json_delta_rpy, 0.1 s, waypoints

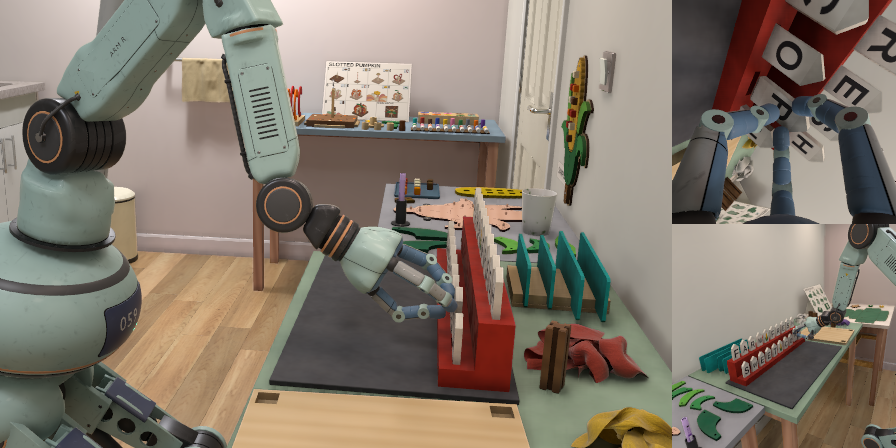R 556 -170 827, 87 -2 -49, 49 -3 87, 21, tips 0 -14 144, 19 6 146, -19 8 147. Base. Camera 527 -1133 1204, -12 95 -27, 99 13 2

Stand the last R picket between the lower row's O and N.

{"arm": {"position": {"x": 0.4, "y": 0.1, "z": -7.7}, "rotation": {"roll": 0.5, "pitch": 0.4, "yaw": -0.5}, "grip": 0.05, "thumb": {"thumb_x": 0.0, "thumb_y": 0.1, "thumb_z": -0.1}, "index": {"index_x": -9.2, "index_y": -0.3, "index_z": -2.6}, "middle": {"middle_x": 9.2, "middle_y": -1.9, "middle_z": -3.3}}, "base": {"forward": 0.7, "left": -0.1, "turn_left": 0.0}}
